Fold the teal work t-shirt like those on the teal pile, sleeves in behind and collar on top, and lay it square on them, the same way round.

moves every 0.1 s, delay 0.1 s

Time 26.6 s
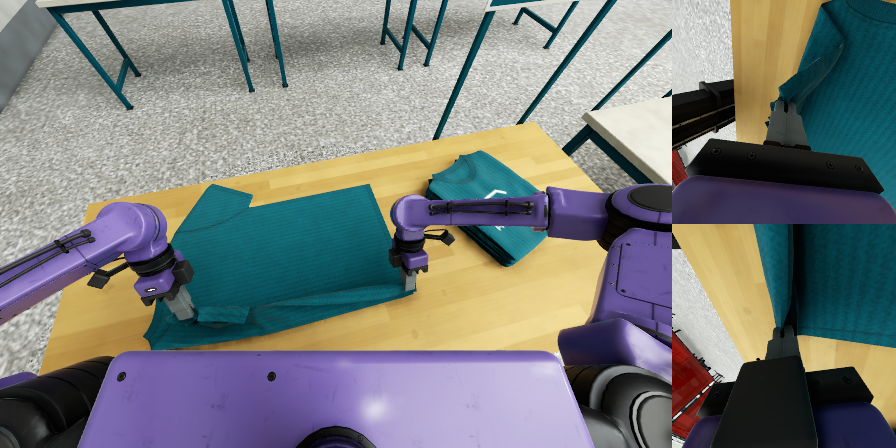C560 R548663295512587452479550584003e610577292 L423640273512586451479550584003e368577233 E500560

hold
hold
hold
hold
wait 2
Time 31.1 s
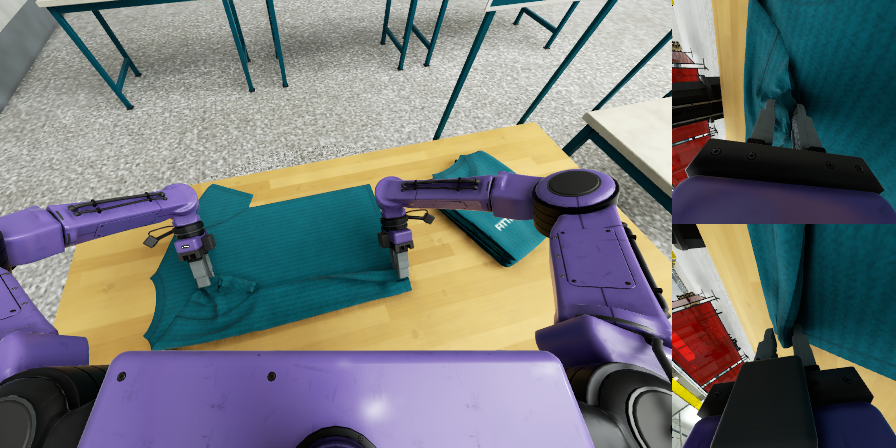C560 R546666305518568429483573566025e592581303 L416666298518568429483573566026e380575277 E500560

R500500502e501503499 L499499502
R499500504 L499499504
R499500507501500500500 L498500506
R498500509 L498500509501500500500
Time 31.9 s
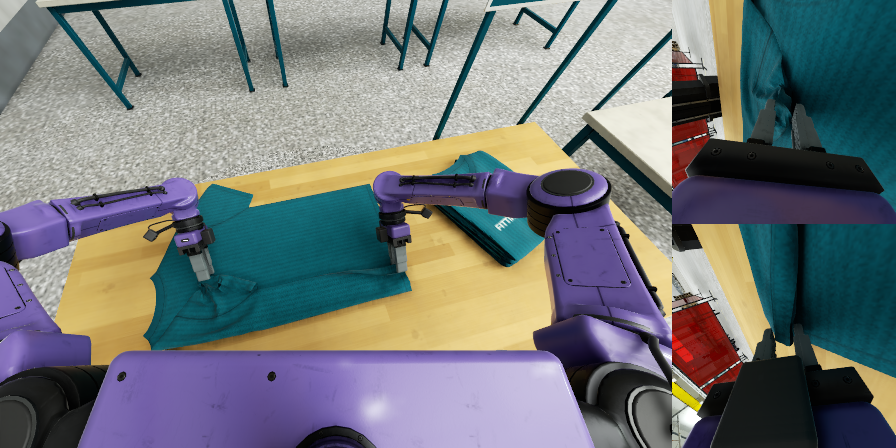C560 R545666309518569430483572567028e590582304 L415665303518569430483572567028e381575279 E500560

R494498524504500501500 L494498524504500501500
R493498527504500501500 L493497527504500501500
R492497530505500501503 L493497530505500501500
R494498525505500501500e490503503 L494497525505500501500
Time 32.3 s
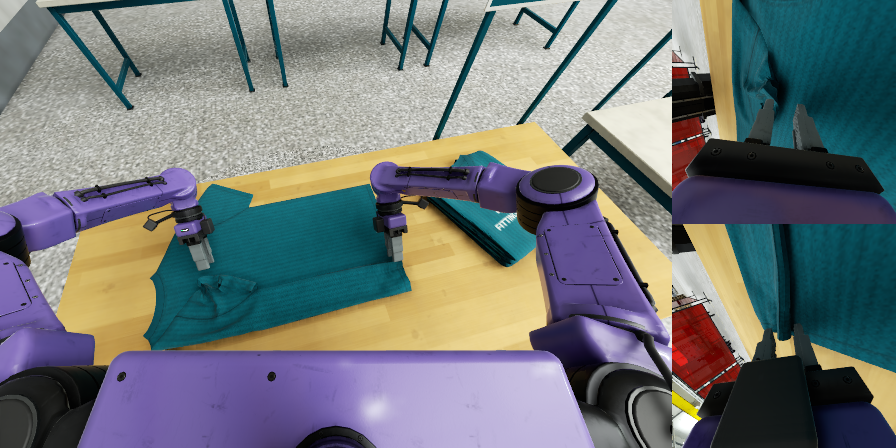C560 R543666317517572433482569570028e586582305 L413664310517572433482569570029e383576281 E500560

R496499516 L496498516
hold
hold
hold
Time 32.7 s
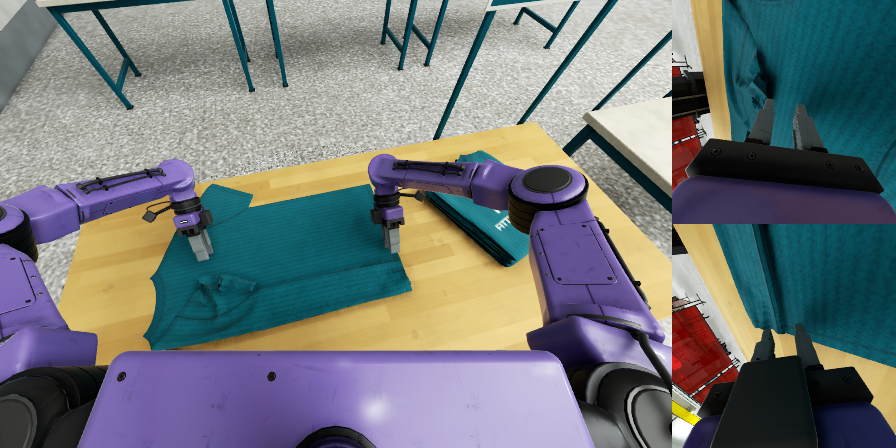C560 R542665322516575436482566573031e584582306 L411664316517575436482566573029e385575284 E500560

hold
hold
hold
R499497505502500501500 L501497495504501500500
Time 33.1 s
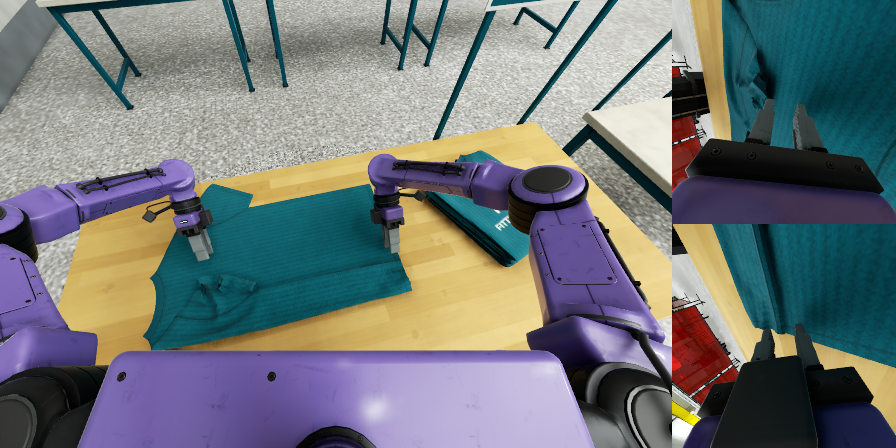C560 R542665322516575436482566573031e584582306 L411664316516575436482566573029e385575284 E500560

R498495511505500502500 L503495490508503501497
R496493517507500502500 L505493485512504501500
R495492520509500502503 L506492482514505501496
R494492522510500502500 L507492480515506501500
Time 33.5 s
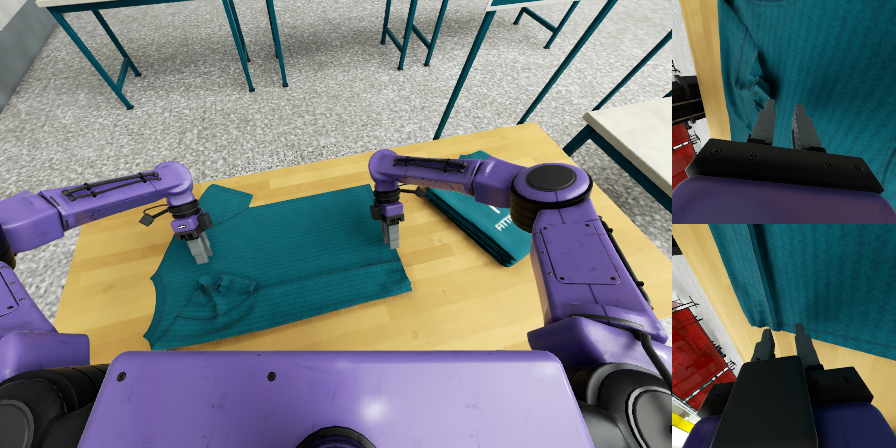C560 R541664326515578440481562576032e584581306 L412662313514581442483559579024e381573279 E500560

R494492525511500503500 L508492479517507501497
R493492527511500503500 L509493477518507502500
R493492529511500503500 L509495476519508502497
R492492530512500503500e496497502 L510497474519508503500
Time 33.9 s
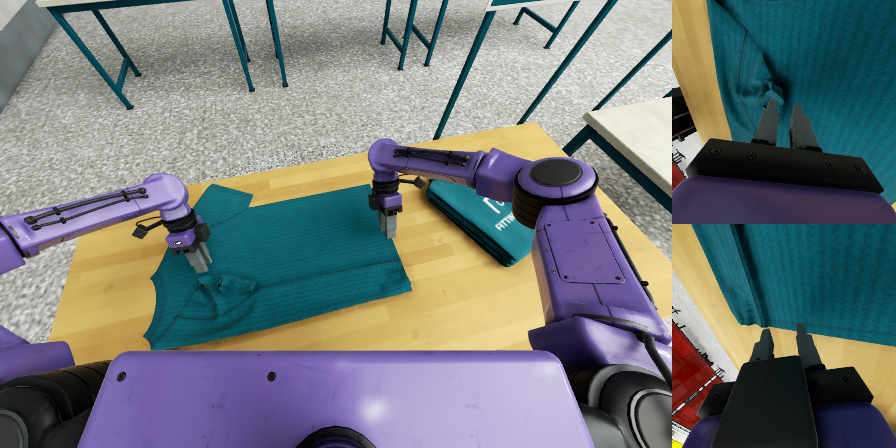C560 R539661334513585449479552583034e583579306 L415660306508591458489542590018e374571266 E500560

R492492531512500503503e497499501 L510500473520509503497
R492494532513500503500 L512502471521509503500
R492496532513500503500 L513505470521510502500
R492497532513500503500 L513507470521510501500
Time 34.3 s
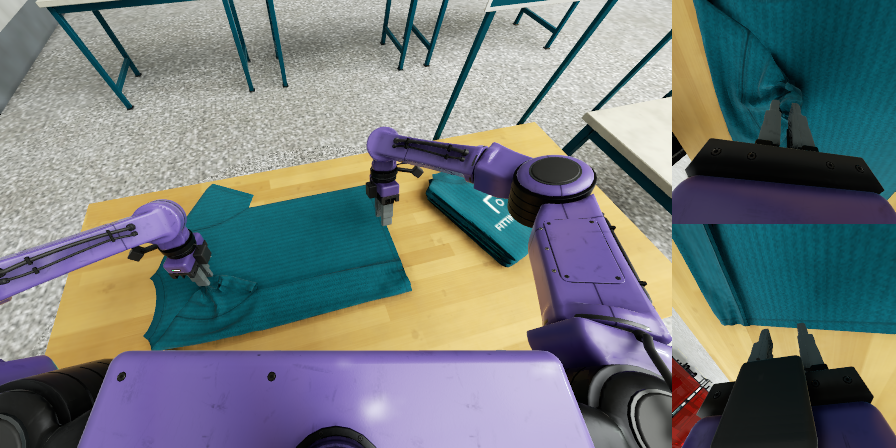C560 R536659345510592461478540589037e582578307 L418660297502598480497520598015e369574250 E500560

R492498532512500503500 L512509473519509501497
R491499532512500503500 L509510480515507500500
R491500533511500503503 L506511486511505500500
R492501532511500503500 L503512493507503500500
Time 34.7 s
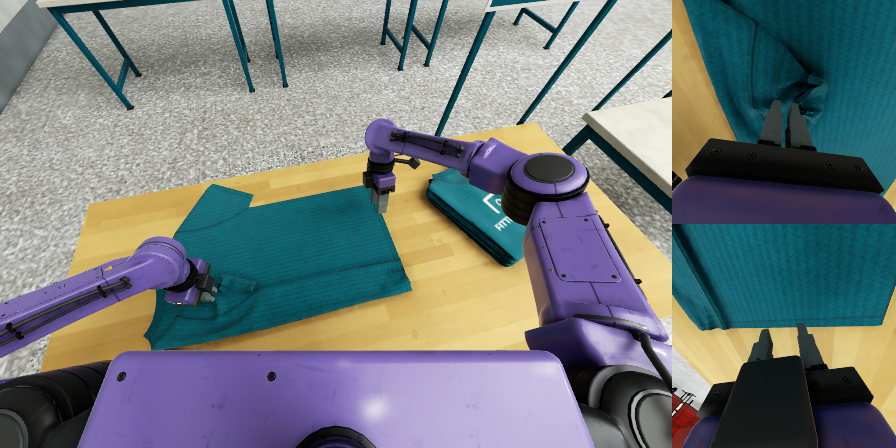C560 R533658355507596474477527593038e579578308 L422663289500600500507500600012e368578233 E500560

R493501532511500503500e489506503 L501513495505502500500
R493501530510500503500e492506500 L500513498503502500500
R493502528510500502500 L500513498e499498505
R493503526509500502500 L500512499501501500500
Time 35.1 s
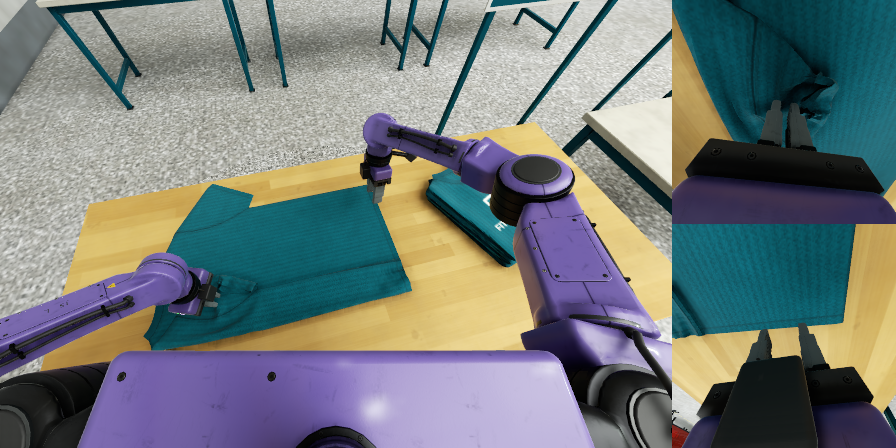C560 R531659365503599485476515596040e576579308 L422667287500600506510494599012e368578229 E500560

R493503526509500502500 L500511499
R494503524508500502500 L499510500
R495503522507500502500 L499509500
R495503519506500501500
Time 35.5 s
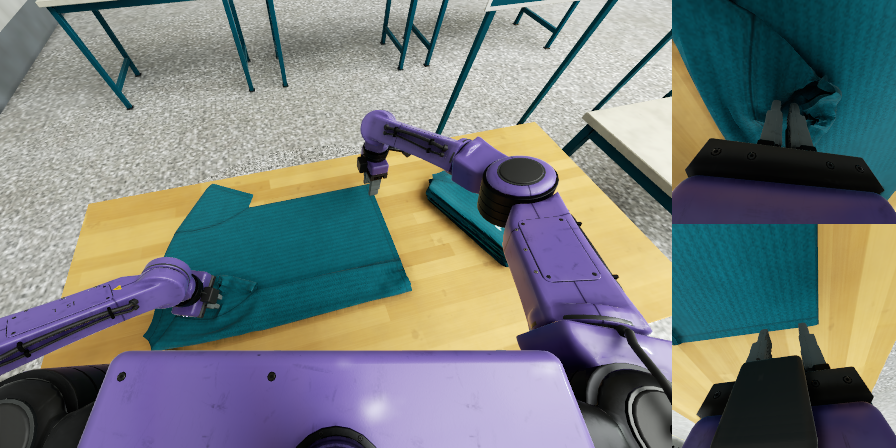C560 R529660374501600495476506597040e571580309 L422671287500600507510493599012e368577231 E500560

R496504516505500501500
R497503511
hold
hold
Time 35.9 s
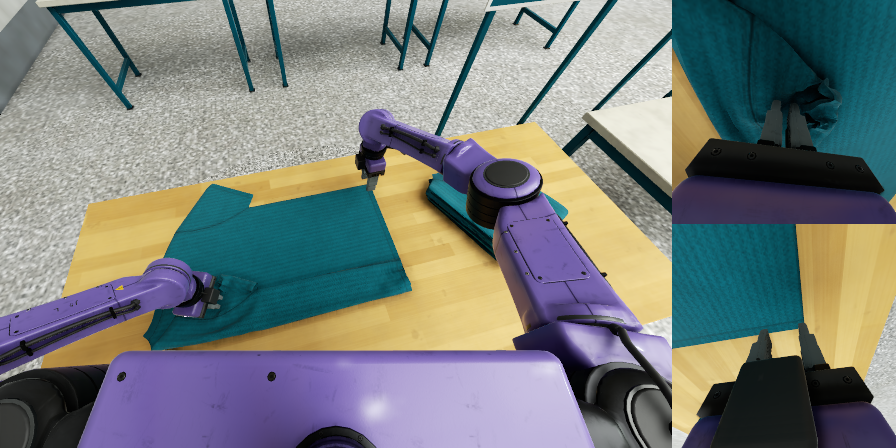C560 R527661379500600499476501597040e567582309 L422672287501600507510493599012e368577232 E500560

hold
hold
L501501502500500500508
L501501504500500500516
L501501505
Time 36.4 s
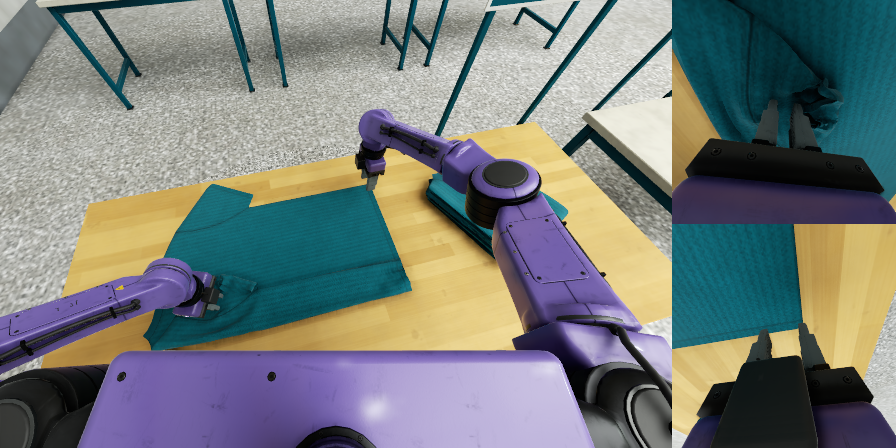C560 R527661379500600500476500597040e567582309 L422672287501600507510493599028e368577232 E500560

L500500506500500500508
L500500506
L500500506500500500508
L501500507
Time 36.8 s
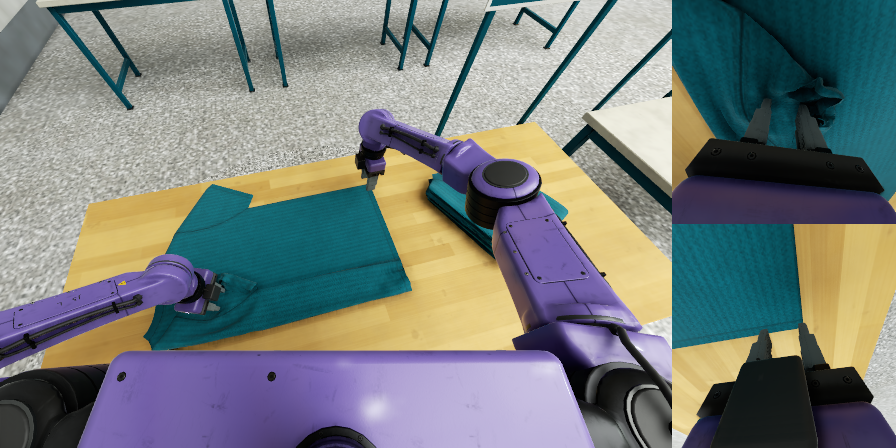C560 R527661379500600500476500597040e567582309 L422672289500600507510493599044e367577235 E500560

L501500507501500500508
L501500507
L500500506501500500508
L500500506500500500500
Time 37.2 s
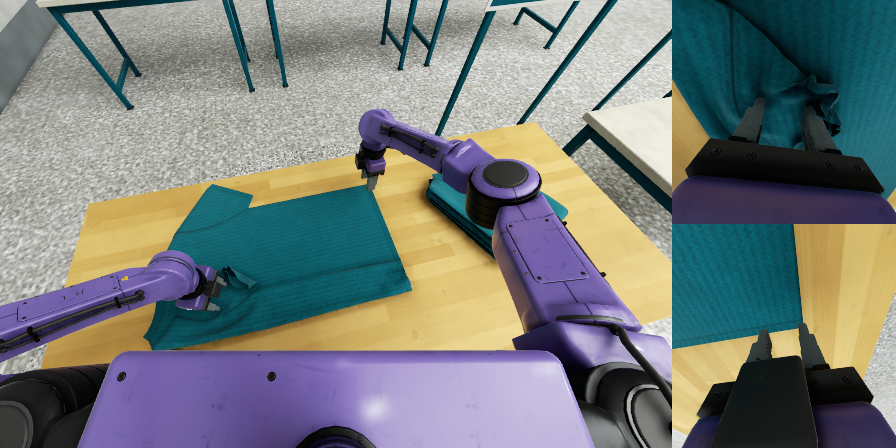C560 R527661379500600500476500597040e567582309 L423671291500600507510493599060e367577237 E500560

L500500506500500500508
L501500507
L501500507500500500508
L501500507
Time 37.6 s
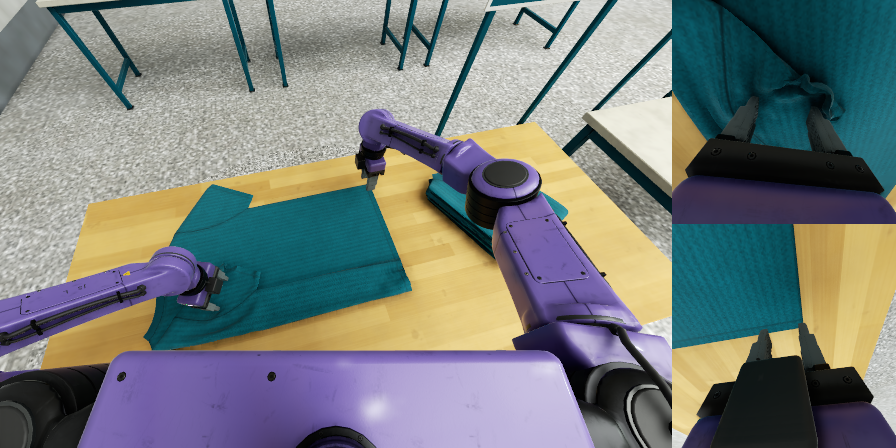C560 R527661379500600500476500597040e567582309 L423671293500600507510493599076e368577239 E500560

L501500506500500500508
L500500506
L500500506501500500508
L500500506
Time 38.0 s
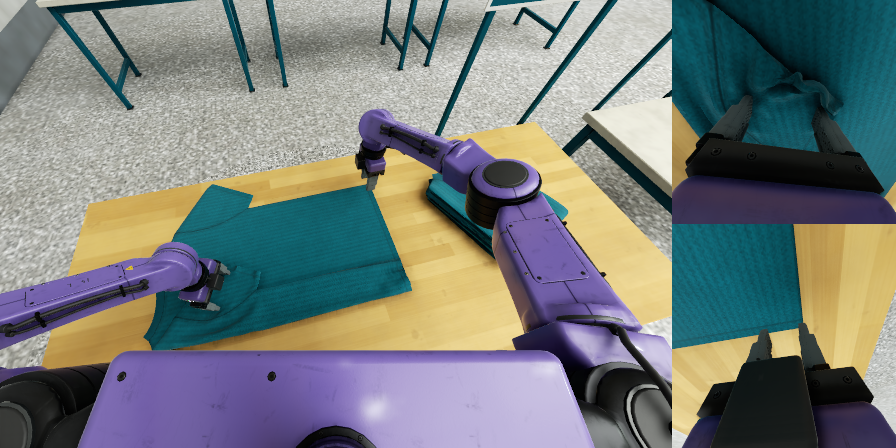C560 R527661379500600500476500597040e567582309 L423671295500600506510494599092e368577242 E500560

L501500506
hold
hold
hold
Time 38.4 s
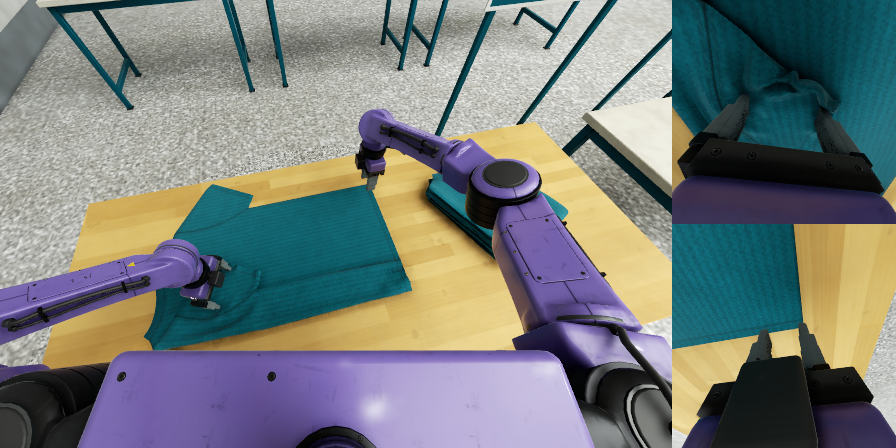C560 R527661379500600500476500597040e567582309 L423671296500600507510493599092e368576243 E500560

hold
L500498501
L500496502
L500493504500499500500
L499492506
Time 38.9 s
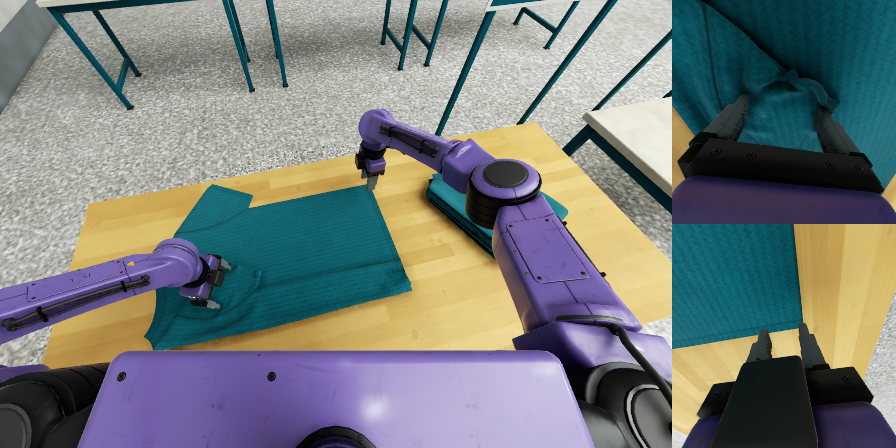C560 R527661379500600500476500597040e567582309 L423670297500600507510493599092e368576243 E500560

L498490509500498500500
L497489512500498499496
L494488519500497499500
L490487527499496500493
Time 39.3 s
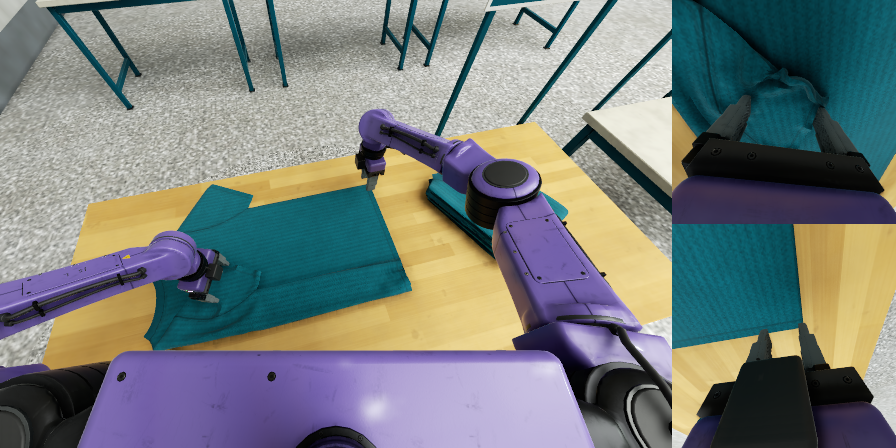C560 R527661379500600500476500597040e567582309 L423667300501600507508493599088e368576243 E500560

L485486538499494500500
L482486547498492500491
L478487554498491500500
L477488559498491500494
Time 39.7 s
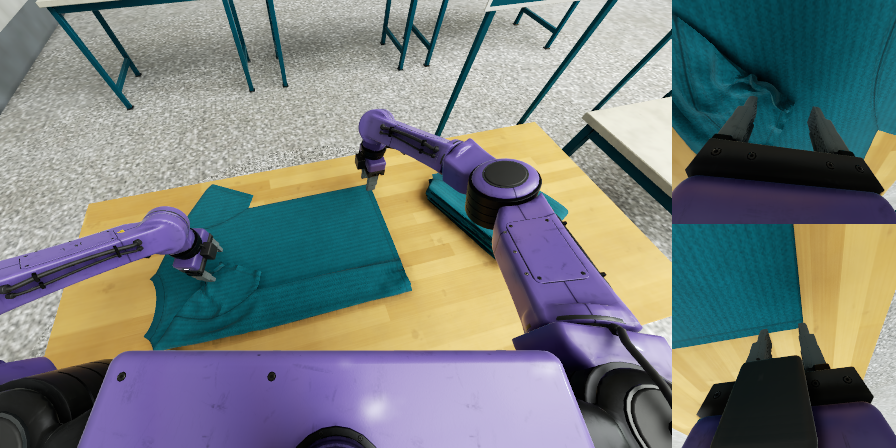C560 R527661379500600500476500597040e567582309 L418663312501600505501495600072e368574249 E500560

L478492560498491500500
L480495560499492500494
L481498559499492500500e517496543
L481499559499493500494
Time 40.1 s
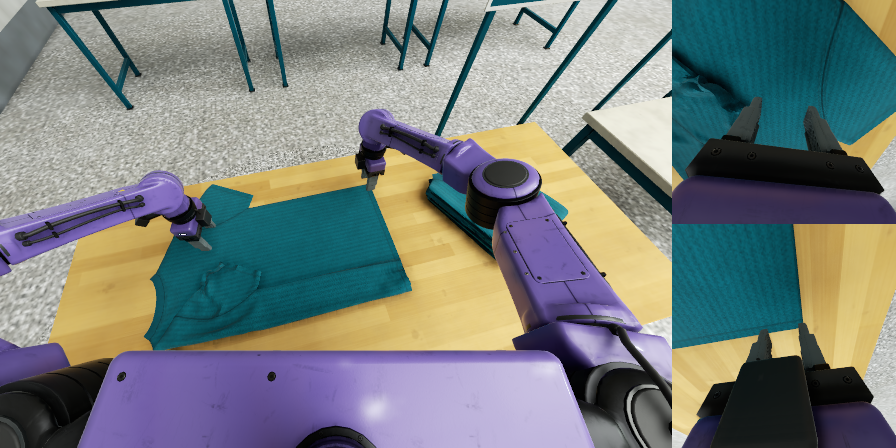C560 R527661379500600500476500597040e567582309 L410660332500600503491497600060e372570262 E500560

L482500558499493500500
L482500558499494500495
L483501557500494501500
L484501555500495501496
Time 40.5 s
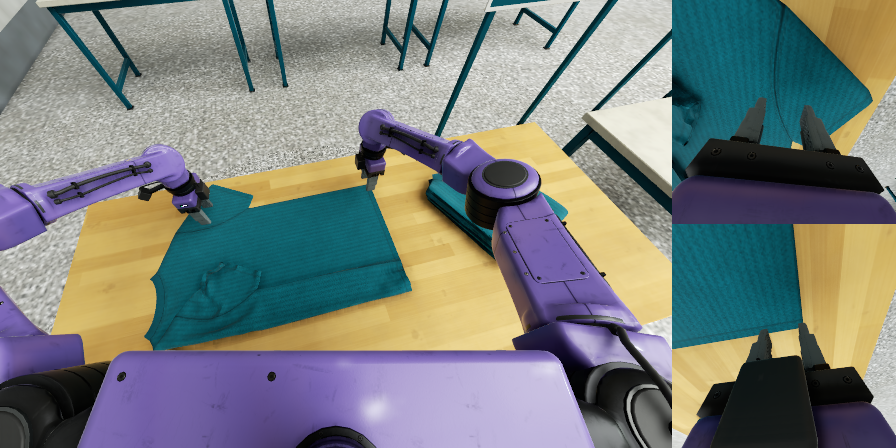C560 R527661379500600500476500597040e567582309 L404661351500600501484499599049e379570276 E500560

L485502552500495501500
L486502549500495500497
L487502544500496500500e537520533
L489502538500497500500e537522528
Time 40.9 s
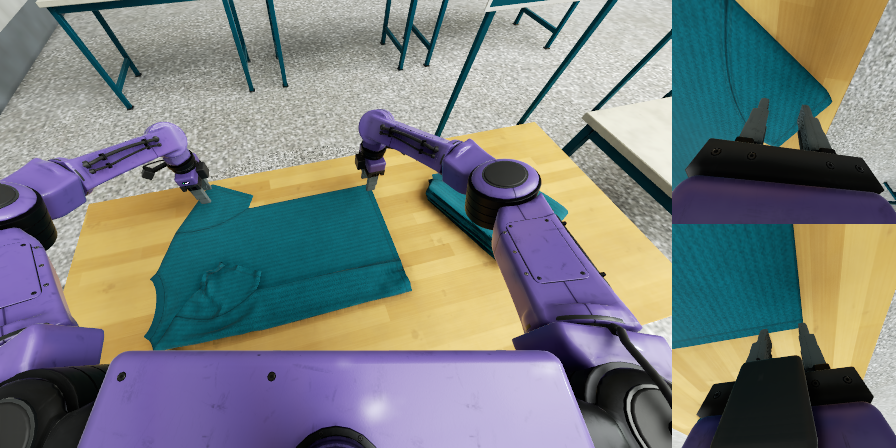C560 R527661379500600500476500597040e567582309 L399661368500600500478500598042e390573290 E500560

L493502524
L496502512
hold
hold
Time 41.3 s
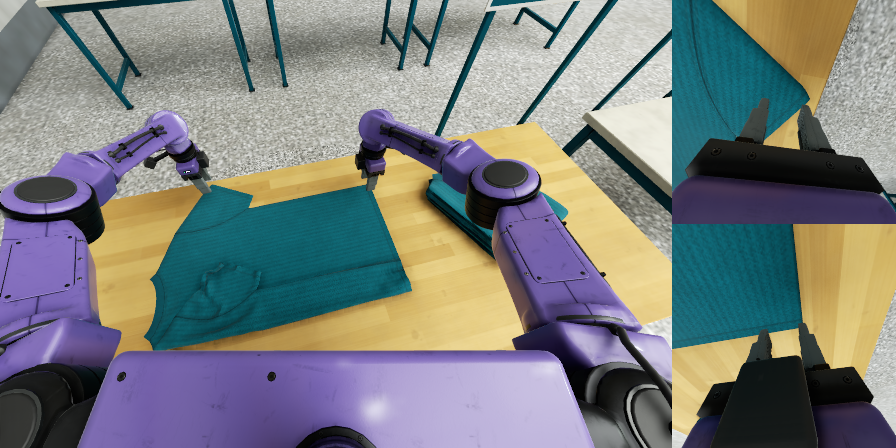C560 R527661379500600500476500597040e567582309 L397661376500600500476500597042e400578297 E500560

hold
hold
R500506500500500500503 L500506500
R500512500 L499512501
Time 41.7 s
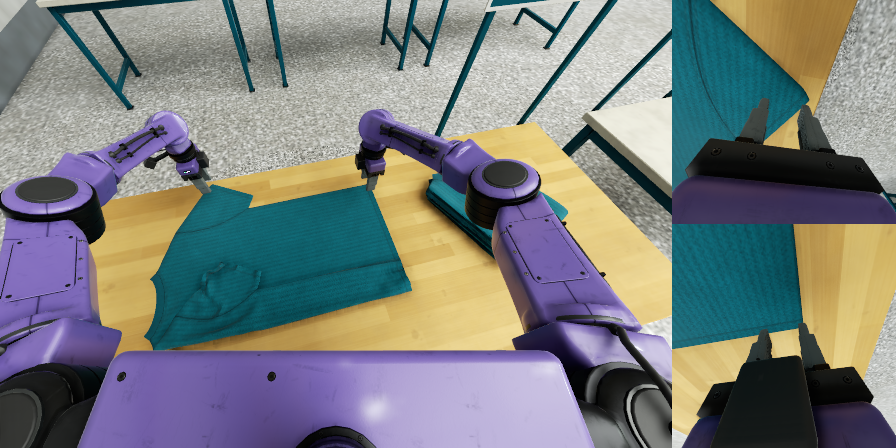C560 R527661379500600500476500597041e567582309 L397661376500600500476500597042e400578297 E500560

R500519499 L499519501
R500523500 L499522502500499500500
R500523500 L499522502
R500521500 L499519502
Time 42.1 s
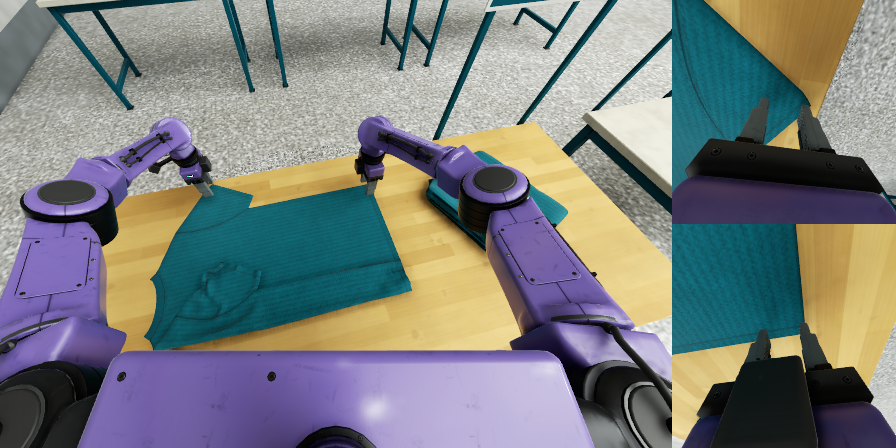C560 R527667379500600500476500597043e565585308 L397667377500600500476500597042e403582298 E500560

R501515499 L499514501
R500510499 L500509501
R500506500 L500506500
R500505500 L501505500
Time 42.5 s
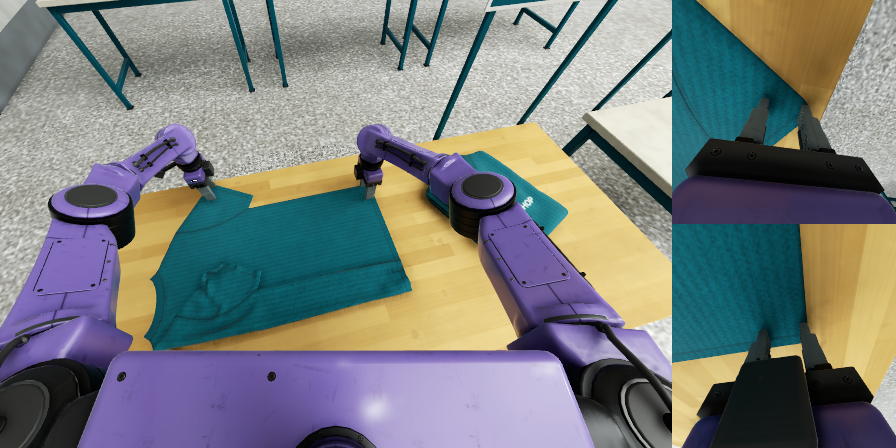C560 R527672378500600500476500597043e562588308 L397672377500600500475500597042e407586300 E500560

hold
R500502500
hold
L500502500
hold
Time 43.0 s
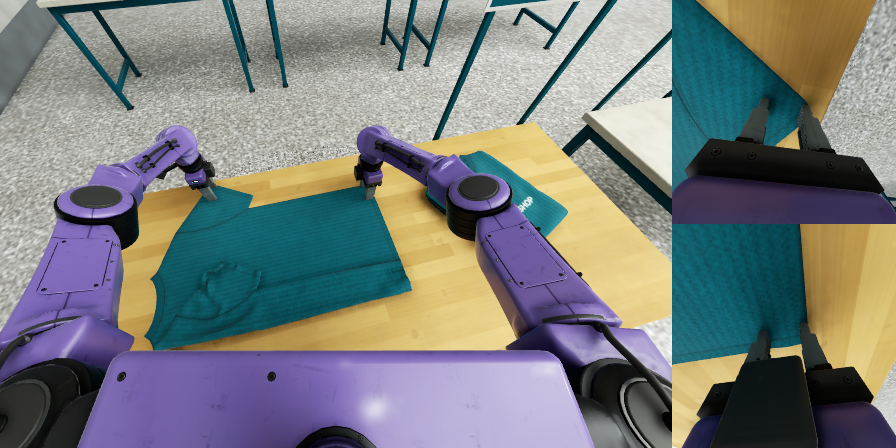C560 R527673379500600500476500597043e561589308 L397673377500600500475500597042e408587300 E500560

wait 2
R500501499500500500495 L500502499500500500494
R501501498500500500490 L500502497500500500490
R501501497 L501502496
R501501496500500500493 L501502496500500500494
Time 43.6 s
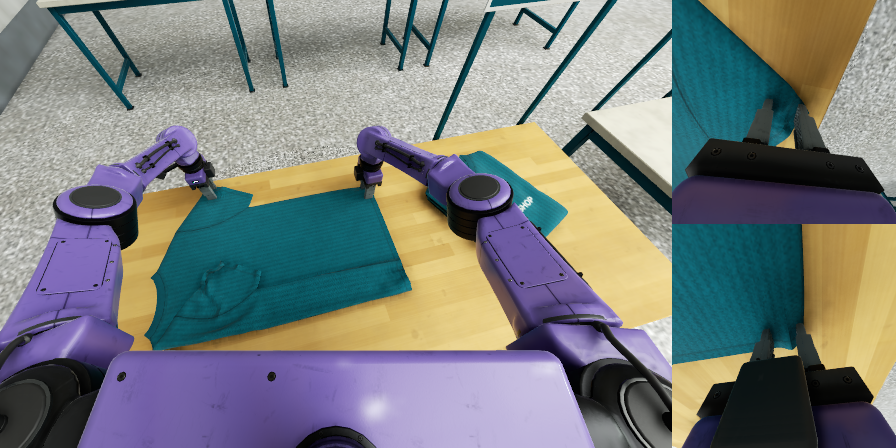C560 R527673379500600500476500597033e561589308 L397673377500600500475500597032e407587300 E500560

R501501496e511501499 L501502496
R501501496500500500495 L501502496500501500494
R501502496 L500502496
R502502497500500500495 L501502496499500500495
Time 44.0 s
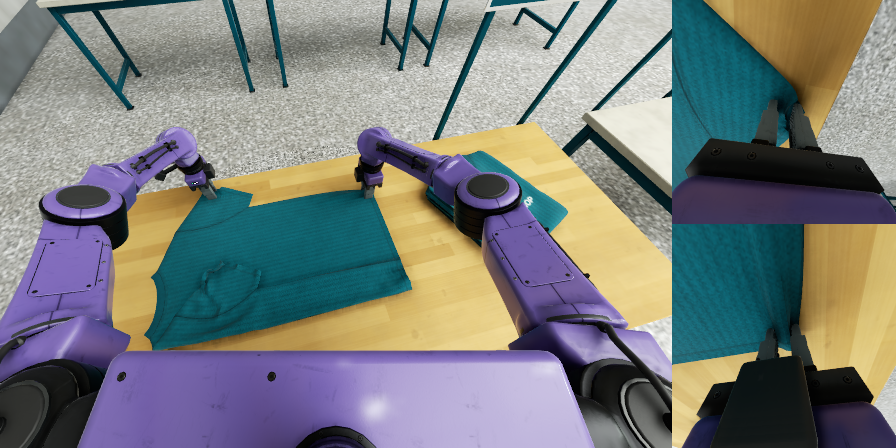C560 R528673377500600500476500597021e564589308 L397673376500600501475499597020e404585299 E500560

R501501496 L501502496
R501501496500500500494 L501502496499500500495
R501502496 L500502496
R501502497500500500497 L500502495500500500497
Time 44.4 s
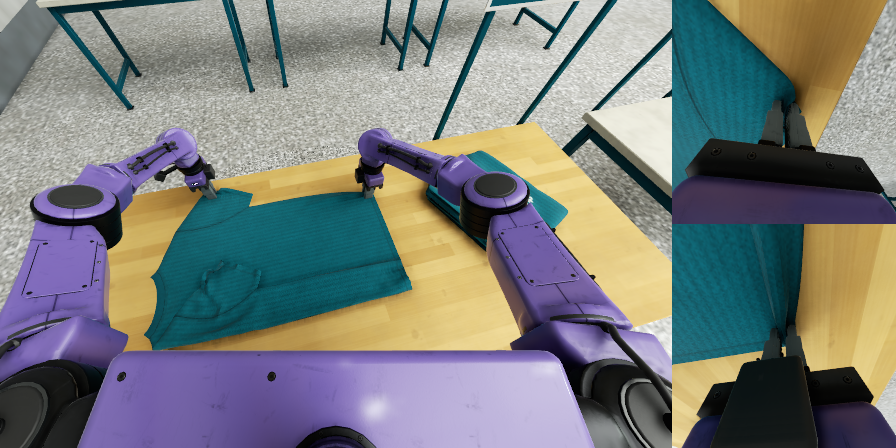C560 R528673376500600500476500597011e567588308 L397673375500600500475500597010e403584298 E500560

R501502496 L501502495
R501502496500500500495 L501502496500500500495
R502502496 L501502496
R502502496 L501502496
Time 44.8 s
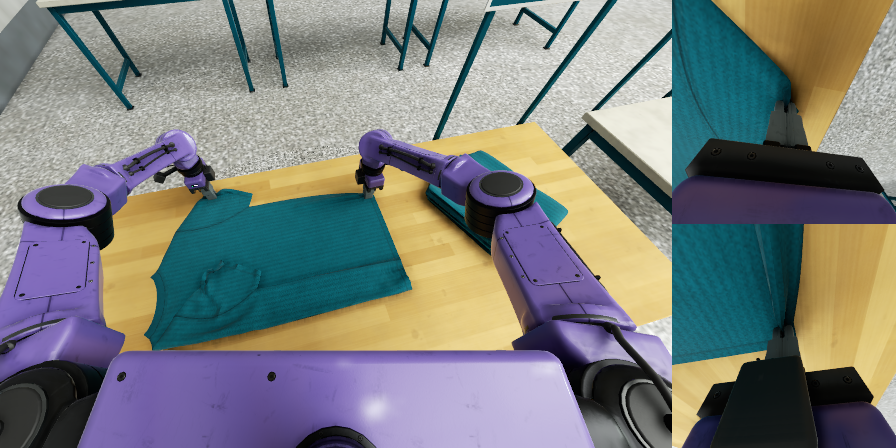C560 R528673375500600501475500597003e569587308 L398673374500600500475500597003e401583297 E500560

hold
hold
hold
L500501499
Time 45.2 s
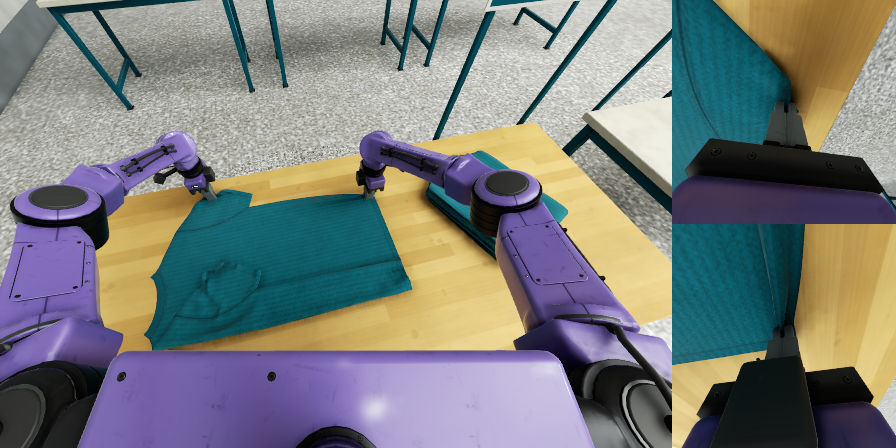C560 R529673374500600501476499597003e570587308 L398673373500600500476500597003e400582297 E500560

R500500499 L500497497
R501497498 L500493495
R501494497 L501487493
R501492497 L502483491
R501491497 L502482491
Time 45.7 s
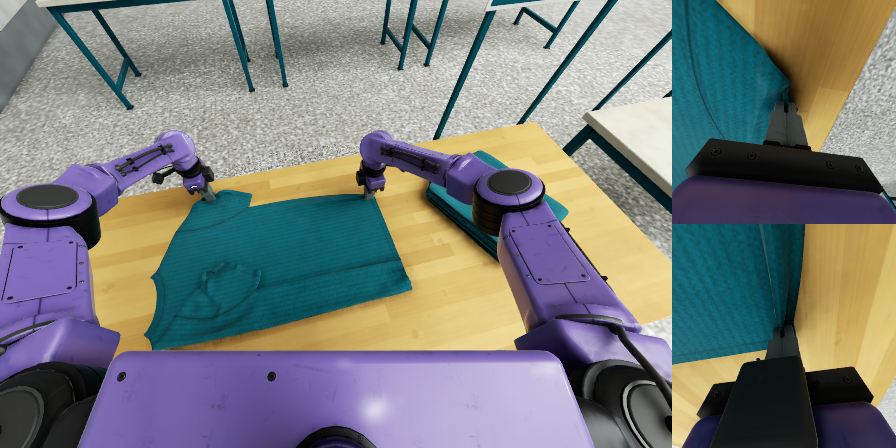C560 R529672373500600500476500597003e571586308 L398671371500600500475500597003e398580295 E500560

R501493497 L502484491e486490489
R501495498 L501489495
hold
hold
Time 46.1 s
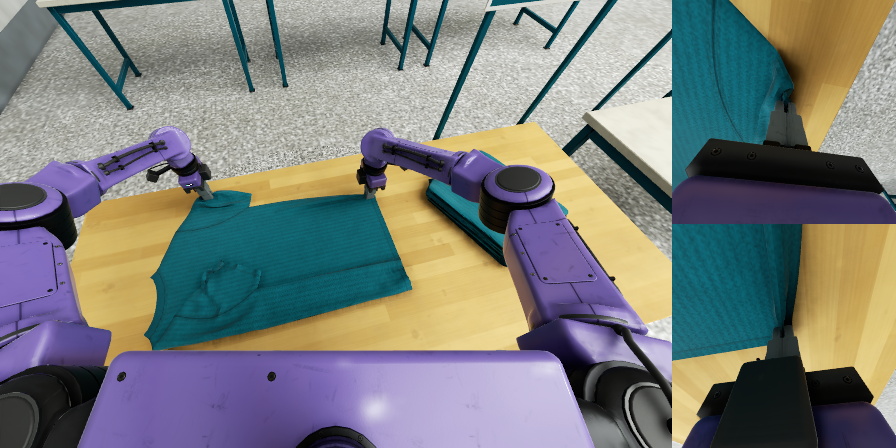C560 R529669372500600500476500597003e573584308 L399666368500600500476500597003e393576292 E500560

L500500500
hold
hold
R500498498501500501500 L501494495501500501500
R500496497502500501500 L502488491502500501500
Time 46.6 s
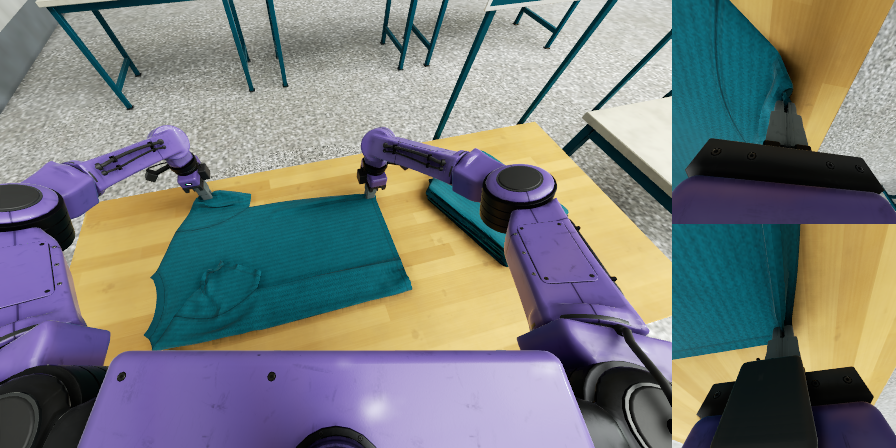C560 R529669372500600500476500597003e573584308 L399665368500600500476500597003e393576292 E500560

R501494496503500501500 L503481486504500501500
R502493494504500501500 L503478482504500501500
R503493494505500501500 L503477479505500501500
R502492493505500501500 L504476477505500501500
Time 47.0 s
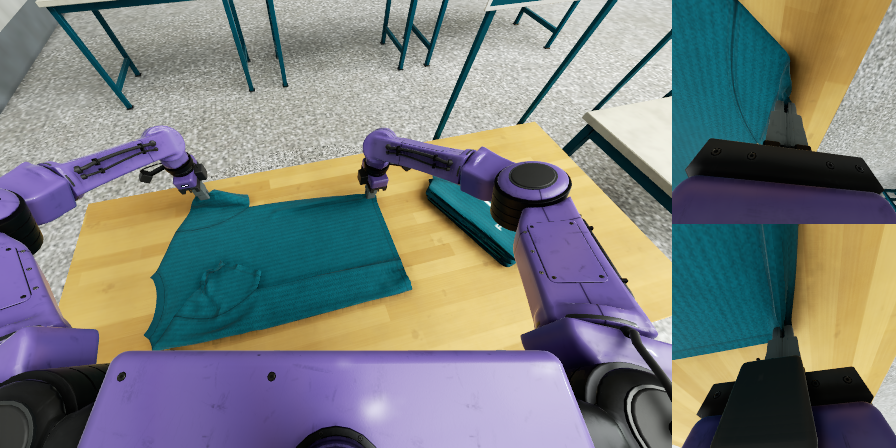C560 R529667371499600504476496597003e577582308 L399659364499600504476496597003e387572287 E500560

R502492493505500501500 L506475474506500501500
R502492491506500502500 L507474472506500501500
R503492490507500502500 L507473469506500502500
R503492489507500502500 L507473467507500502500
